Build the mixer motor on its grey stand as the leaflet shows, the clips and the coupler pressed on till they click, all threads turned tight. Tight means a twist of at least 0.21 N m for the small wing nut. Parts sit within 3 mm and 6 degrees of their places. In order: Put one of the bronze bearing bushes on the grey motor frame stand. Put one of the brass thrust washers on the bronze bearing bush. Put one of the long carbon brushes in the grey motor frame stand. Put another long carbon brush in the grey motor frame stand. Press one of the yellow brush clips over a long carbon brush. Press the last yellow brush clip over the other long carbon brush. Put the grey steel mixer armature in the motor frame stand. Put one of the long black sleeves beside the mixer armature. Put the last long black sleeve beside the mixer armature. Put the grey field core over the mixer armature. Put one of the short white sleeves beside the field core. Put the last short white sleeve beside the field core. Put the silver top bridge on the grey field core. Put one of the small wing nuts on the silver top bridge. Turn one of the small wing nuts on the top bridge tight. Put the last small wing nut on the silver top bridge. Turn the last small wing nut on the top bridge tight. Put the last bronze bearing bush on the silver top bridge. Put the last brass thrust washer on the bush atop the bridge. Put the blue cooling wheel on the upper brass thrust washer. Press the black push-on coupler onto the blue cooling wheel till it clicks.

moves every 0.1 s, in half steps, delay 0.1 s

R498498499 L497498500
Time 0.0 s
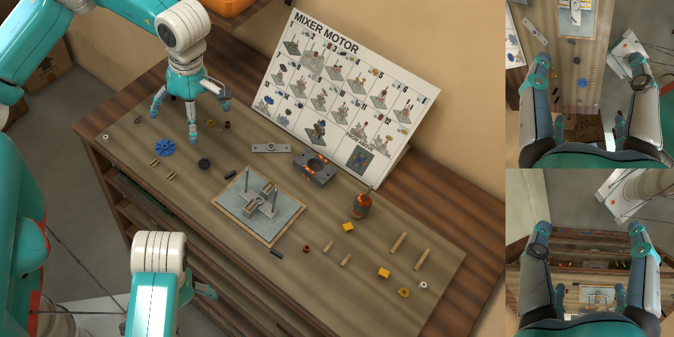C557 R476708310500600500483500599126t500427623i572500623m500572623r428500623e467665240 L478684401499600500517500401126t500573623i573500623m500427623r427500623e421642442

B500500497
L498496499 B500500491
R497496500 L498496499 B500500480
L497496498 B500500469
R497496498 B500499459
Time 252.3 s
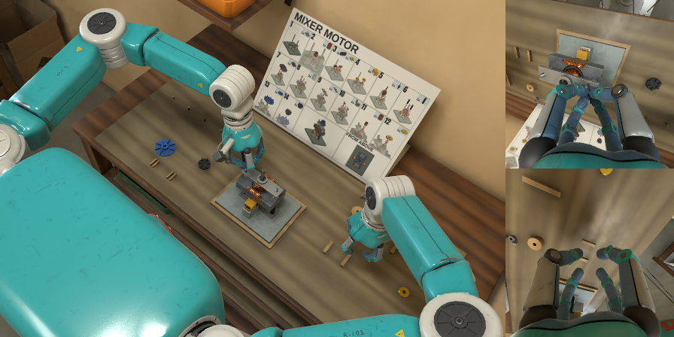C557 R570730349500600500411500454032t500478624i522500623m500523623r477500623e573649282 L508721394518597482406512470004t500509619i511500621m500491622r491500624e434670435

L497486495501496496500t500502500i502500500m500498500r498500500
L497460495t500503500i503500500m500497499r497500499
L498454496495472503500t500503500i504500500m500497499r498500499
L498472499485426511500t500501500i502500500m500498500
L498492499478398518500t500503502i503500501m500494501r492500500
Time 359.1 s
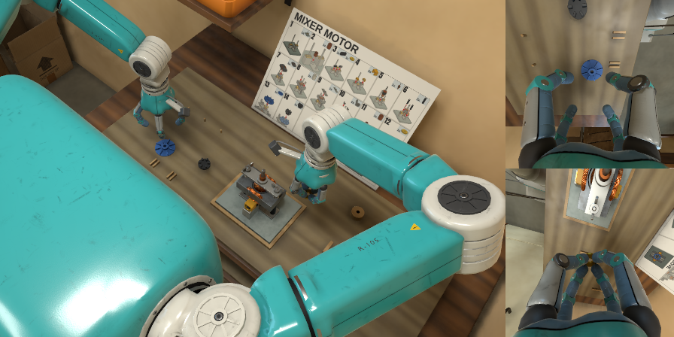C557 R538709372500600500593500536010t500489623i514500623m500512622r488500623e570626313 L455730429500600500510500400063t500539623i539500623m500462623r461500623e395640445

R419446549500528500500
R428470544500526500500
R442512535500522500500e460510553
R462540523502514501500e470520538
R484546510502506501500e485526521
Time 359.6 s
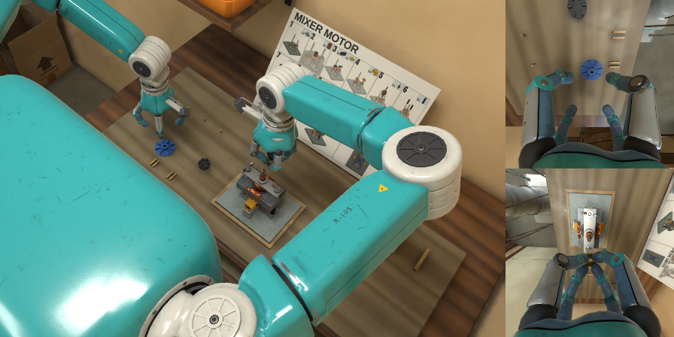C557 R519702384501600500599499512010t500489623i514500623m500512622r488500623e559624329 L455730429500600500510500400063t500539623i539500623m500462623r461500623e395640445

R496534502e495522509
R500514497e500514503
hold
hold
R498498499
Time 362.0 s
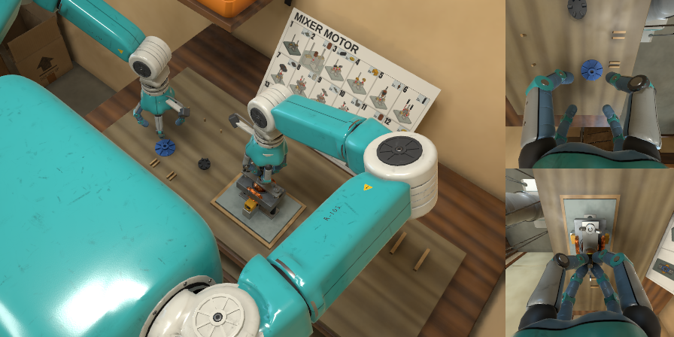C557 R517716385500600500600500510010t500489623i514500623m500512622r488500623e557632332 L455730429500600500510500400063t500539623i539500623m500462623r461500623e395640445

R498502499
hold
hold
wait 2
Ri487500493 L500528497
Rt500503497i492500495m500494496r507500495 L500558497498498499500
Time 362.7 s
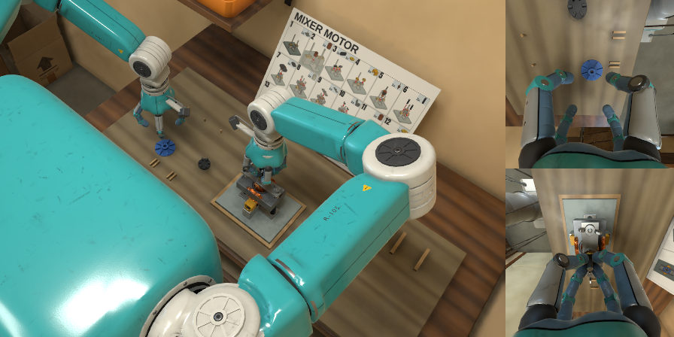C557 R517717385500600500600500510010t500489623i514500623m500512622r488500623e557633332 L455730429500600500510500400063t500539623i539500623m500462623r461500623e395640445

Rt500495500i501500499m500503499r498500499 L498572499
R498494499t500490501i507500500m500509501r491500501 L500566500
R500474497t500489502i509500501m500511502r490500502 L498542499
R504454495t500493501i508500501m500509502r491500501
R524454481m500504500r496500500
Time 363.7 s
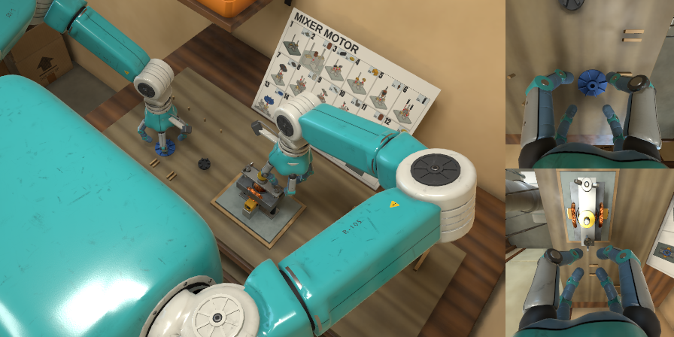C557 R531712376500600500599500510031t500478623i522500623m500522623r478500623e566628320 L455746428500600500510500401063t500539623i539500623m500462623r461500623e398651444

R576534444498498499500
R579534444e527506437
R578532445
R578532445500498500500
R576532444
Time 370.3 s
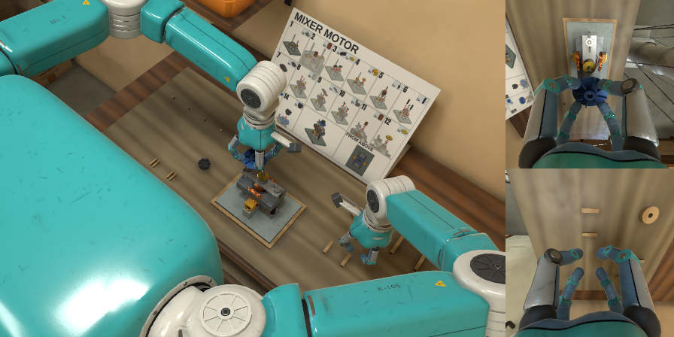C557 R570730348500600500599500513031t500478623i522500623m500522623r478500623e578633290 L514706389500600500512500401039t500525622i527500622m500472622r472500622e449638423

L513526490500502500500
L498524499
hold
L498498499
hold
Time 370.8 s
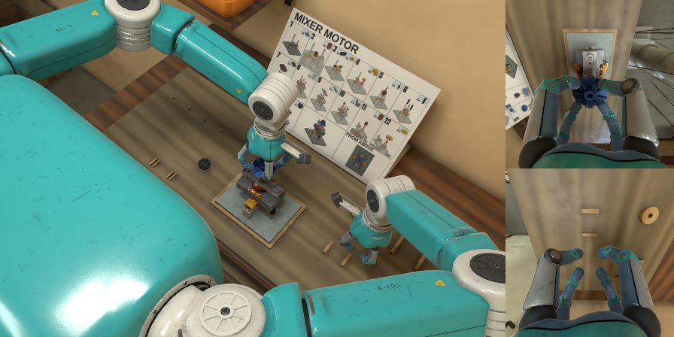C557 R570730348500600500599500513031t500478623i522500623m500522623r478500623e578633290 L517710386500600500510500401039t500525622i527500622m500472622r472500622e454641417

hold
hold
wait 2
L498500499
L500504500
L500506500
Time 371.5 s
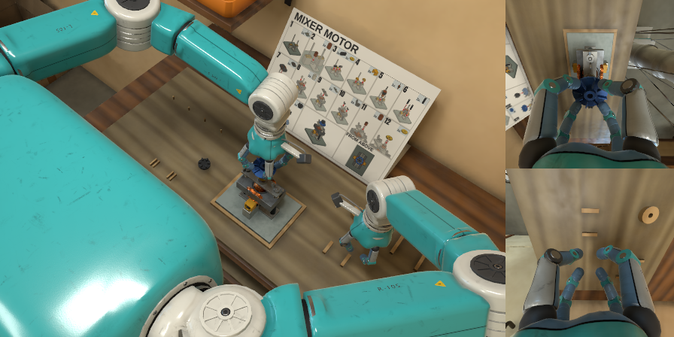C557 R570730348500600500599500513031t500478623i522500623m500522623r478500623e578633290 L517710387500600500510500401039t500525622i527500622m500472622r472500622e454641418

L498506499
L498508499
L498508499
L498504499
hold
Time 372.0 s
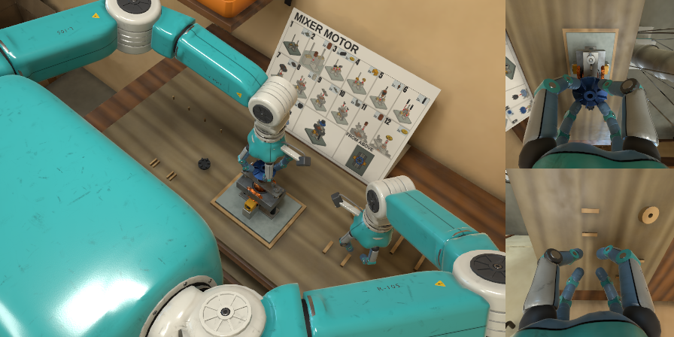C557 R570730348500600500599500513031t500478623i522500623m500522623r478500623e578633290 L517713387500600500510500401039t500525622i527500622m500472622r472500622e454642417

hold
hold
L498510499
L498520499
L500518497
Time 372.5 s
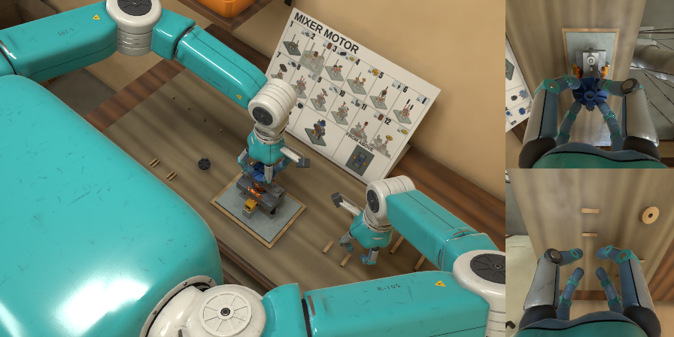C557 R570730348500600500599500513031t500478623i522500623m500522623r478500623e578633290 L517715387500600500510500401039t500525622i527500622m500472622r472500622e454643417

L500508497
L498502499
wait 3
Lt500494498i488500496m500511496r512500496
Lt500505500i501500499m500499499r500500499
Lt500512501i510500501m500491501r492500501
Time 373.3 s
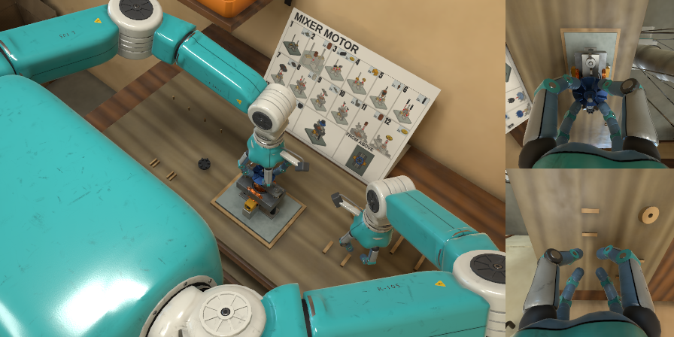C557 R570730348500600500599500513031t500478623i522500623m500522623r478500623e578633290 L517717387500600500510500401039t500525622i527500622m500472622r472500622e454645416

Lt500513501i512500501m500489501r490500501
Lr490500501
Li505500500m500495500r495500500
Lt500501500i501500500
hold
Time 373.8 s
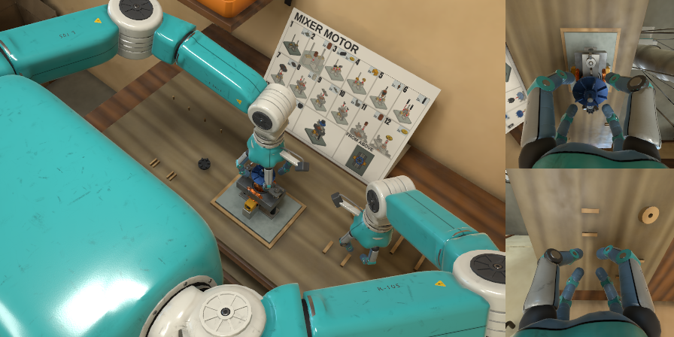C557 R570730348500600500599500513031t500478623i522500623m500522623r478500623e578633290 L517717387500600500510500401062t500538623i538500623m500462623r462500623e454645417

hold
L498494499
L497472500
L492452504
L467454524
L437474549
L424510562
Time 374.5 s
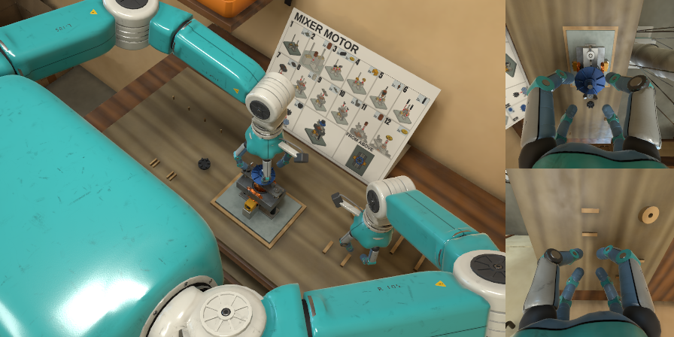C557 R570730348500600500599500513031t500478623i522500623m500522623r478500623e578633290 L514710389500600500510500401063t500538623i538500623m500462623r462500623e451640420

L425542560
L432560552
L436568551
L436572551
L437572549
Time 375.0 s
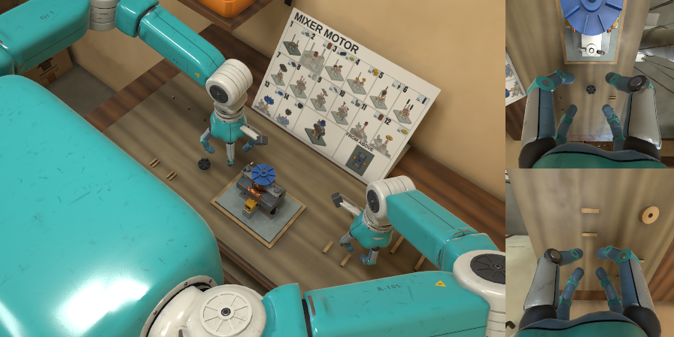C557 R570730348500600500599500513031t500478623i522500623m500522623r478500623e578633290 L496721404500600500510500401063t500538623i538500623m500462623r462500623e434644434

L443576546
L451578540
L469568524
L489550507
L498526499
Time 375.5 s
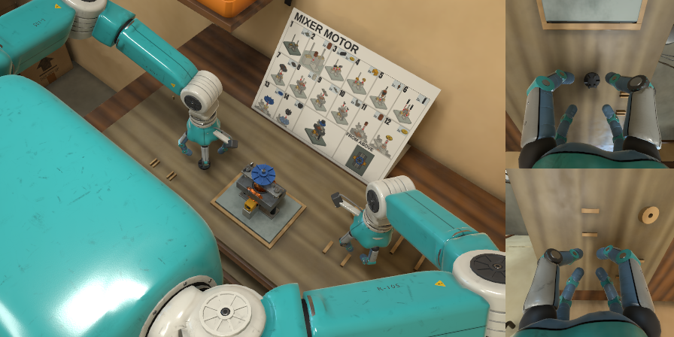C557 R570730348500600500599500513031t500478623i522500623m500522623r478500623e578633290 L482741415500600500510500400063t500538623i538500623m500462623r462500623e422654438

hold
hold
hold
Lt500495500i495500500m500504500r505500500
hold
Lt500495500i495500500m500504500
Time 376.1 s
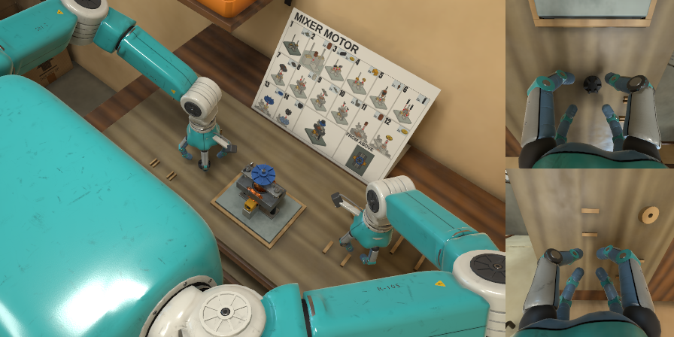C557 R570730348500600500599500513031t500478623i522500623m500522623r478500623e578633290 L482745415500600500510500400059t500536623i536500623m500463623r464500623e422657437

Lt500495500i495500500m500504500r505500500
Lm500504500r504500500
Lm500504500
Lt500496499i494500498m500506499r505500499
Lt500499500i499500500m500502500r501500500
hold
Lt500501501i502500501
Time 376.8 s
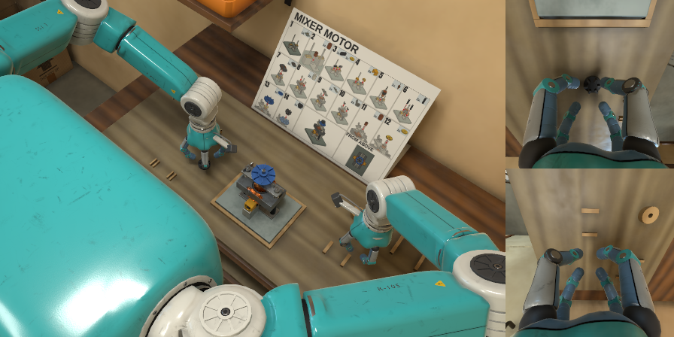C557 R570730348500600500599500513031t500478623i522500623m500522623r478500623e578633290 L482745415500600500510500400045t500529623i529500623m500470623r471500623e422657437

Lt500501500
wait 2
L495512496
L495526493
L495534493
L497530497
L497518497
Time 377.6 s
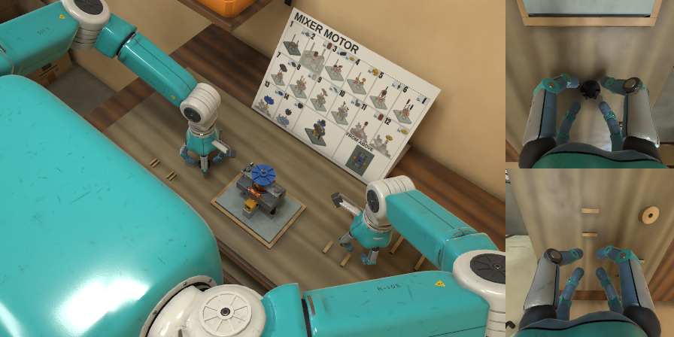C557 R570730348500600500599500513031t500478623i522500623m500522623r478500623e578633290 L481750414500600500510500400046t500530623i529500623m500470623r471500623e423660436

L498504499
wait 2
Lt500496500i496500500m500503500r503500500
Li495500500m500504500r504500500
Lt500496500i495500500r504500500
Lt500496500i495500500m500504500r504500500
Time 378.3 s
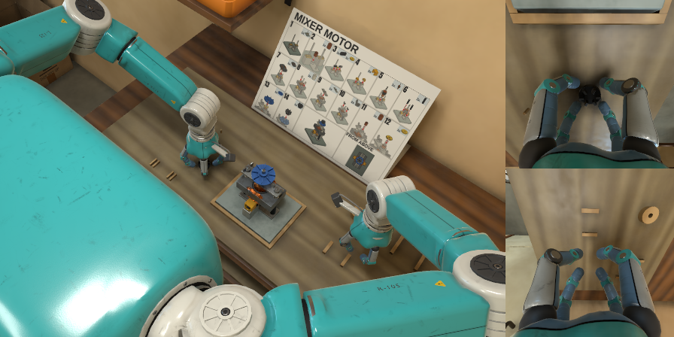C557 R570730348500600500599500513031t500478623i522500623m500522623r478500623e578633290 L481752414500600500510500400041t500527623i527500623m500472623r472500623e423662435

Lt500496500i495500500m500504500r504500500
Lt500496500i495500500m500504500r504500500
Lt500496500i495500500m500504500r504500500
Lt500496500i494500499m500504500r504500500
Lt500501500i499500499m500504500r499500500
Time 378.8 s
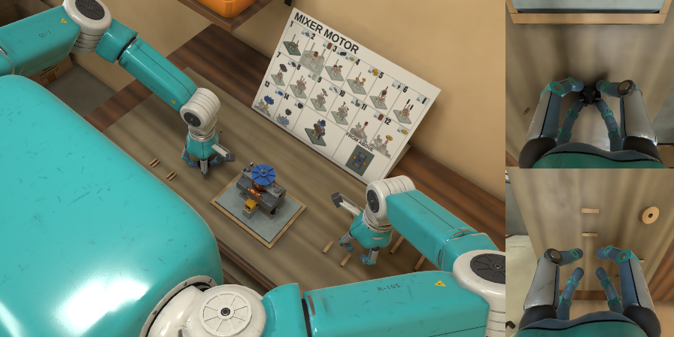C557 R570730348500600500599500513031t500478623i522500623m500522623r478500623e578633290 L481752414500600500510500400031t500522623i521500624m500477623r477500623e423661435

Lt500496498i492500497m500506498r507500497
Lt500485492i478500488m500520489r521500489
Lt500476486i467500478m500531480r533500479
Lt500475484i465500474m500533476r535500476
Lt500476485i465500475m500533477
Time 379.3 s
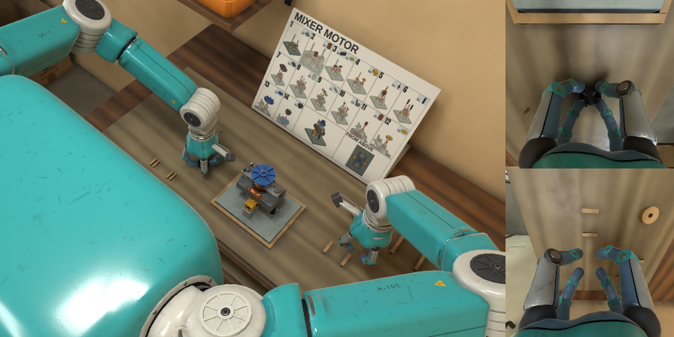C557 R570730348500600500599500513031t500478623i522500623m500522623r478500623e578633290 L481752414500600500510500400026t500520622i519500623m500480622r479500622e423661435

Lr534500477
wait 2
L504472495
L512446489
L528424476
L542414462
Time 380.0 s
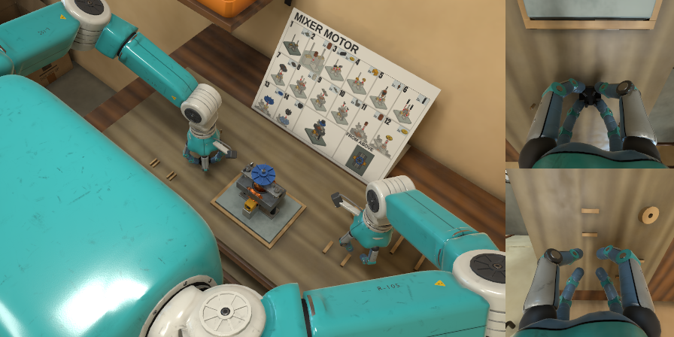C557 R570730348500600500599500513031t500478623i522500623m500522623r478500623e578633290 L482747414500600500510500400025t500519622i518500622m500480622r480500622e423658436

L552408455
L553408456e546450486
L552408457e551450480
L552408457
L552410455
